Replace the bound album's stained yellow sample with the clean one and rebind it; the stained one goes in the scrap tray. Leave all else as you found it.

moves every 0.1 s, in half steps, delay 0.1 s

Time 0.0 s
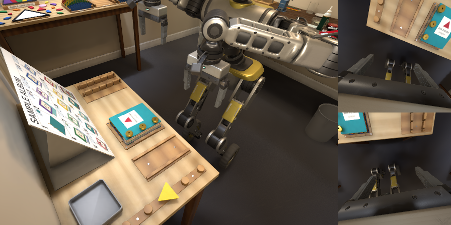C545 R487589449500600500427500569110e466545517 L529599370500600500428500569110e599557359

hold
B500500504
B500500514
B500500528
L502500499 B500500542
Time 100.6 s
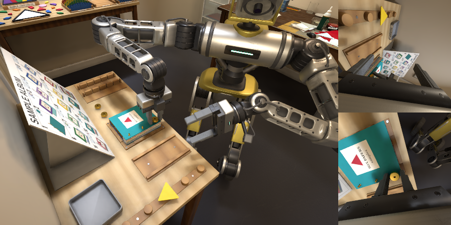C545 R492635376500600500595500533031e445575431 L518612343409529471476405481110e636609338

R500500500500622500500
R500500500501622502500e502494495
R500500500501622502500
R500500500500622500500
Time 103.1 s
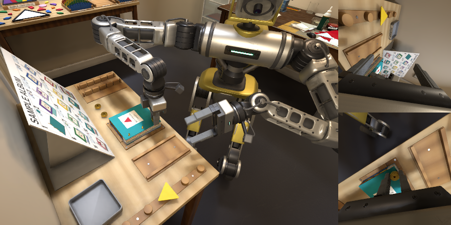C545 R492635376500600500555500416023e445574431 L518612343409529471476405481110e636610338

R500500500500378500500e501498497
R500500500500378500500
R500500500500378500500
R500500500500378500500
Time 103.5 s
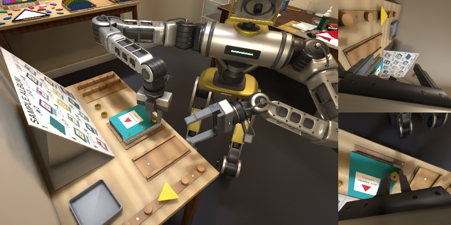C545 R492635376500600500600500491023e445575430 L518612343409529471476405481110e636610338

R500500500500378500500e499494503
R500500500500378500500
R500500500500378500500
R500500500500378500500
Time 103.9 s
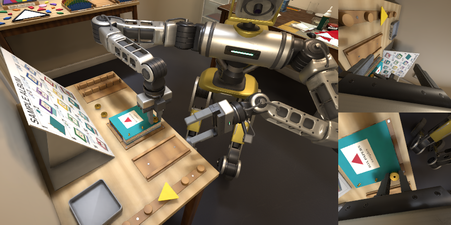C545 R492635376500600500569500572023e445574430 L518612343409529471476405481110e636610338

R500500500500378500500
R500500500500378500500e499498503
R500500500500378500500
R500500500500376500500
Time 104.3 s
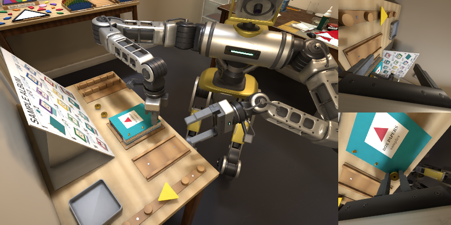C545 R492635376499600500476500597023e445575430 L518612343409529471476405481110e636610338

R500500500502376499500
R500500500502378499500e501496497
R500500500500378500500
R500500500500378500500
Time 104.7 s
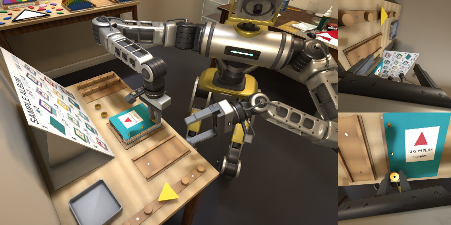C545 R492635376500600500414500551023e445575431 L518612343409529471476405481110e636610338

R500500500500378500500
R500500500500378500500e500498500
R500500500500378500500
R500500500500404500510
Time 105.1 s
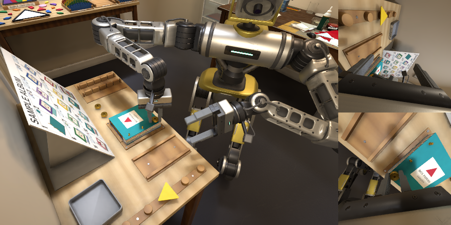C545 R492635376500600500406500465023e445575430 L518612343409529471476405481110e636610338

R500500500500452500507
hold
hold
R500500500500528500500
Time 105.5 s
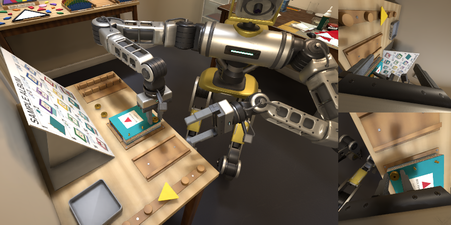C545 R492635376500600500416500446030e445575431 L518612343409529471476405481110e636610338

R500500500500574500500
R500500500500608500500e499494503
R500500500500620500500
R500500500500622500500
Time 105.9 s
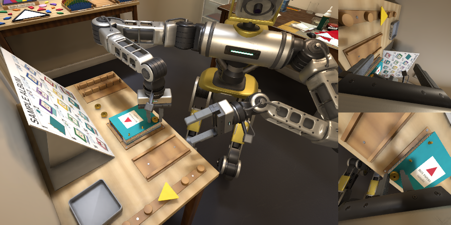C545 R492635376500600500401500512030e445575431 L518612343409529471476405481110e636610338

R500500500500622500500
R500500500500622500500e500496500
R500500500500622500500
R500500500500622500500
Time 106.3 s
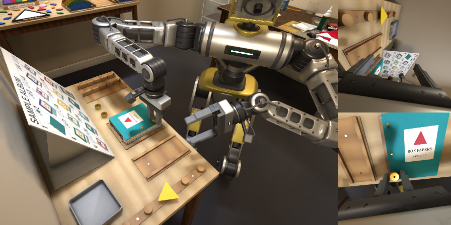C545 R492635376500600500447500585030e445575430 L518612343409529471476405481110e636610338

R500500500500622500500
R500500500500622500500e499498503
R500500500500622500500
R500500500500622500500
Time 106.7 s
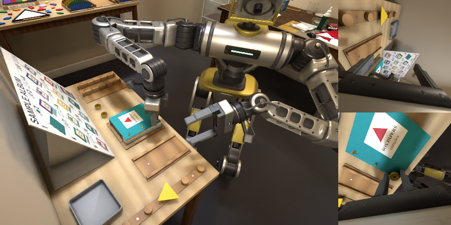C545 R492635376500600500533500594030e445575430 L518612343409529471476405481110e636610338

R500500500500622500500e502494499
R500500500500622500500
R500498500500622500500
R500500500500622500500
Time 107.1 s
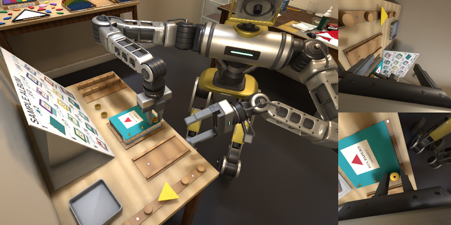C545 R492635376500600500598500522030e445574431 L518612343409529471476405481110e636610338

R500500500501622502500
R500500500501622502500e498494501
R500500500500622500500
R500500500500622500500
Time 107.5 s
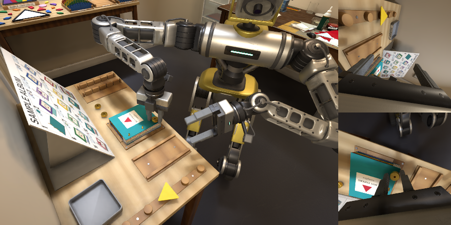C545 R492635376500600500585500447030e445574431 L518612343409529471476405481110e636610338

R500502500500622500500
R500500500500622500500e502494499
R500500500500622500500
R500500500501622502500
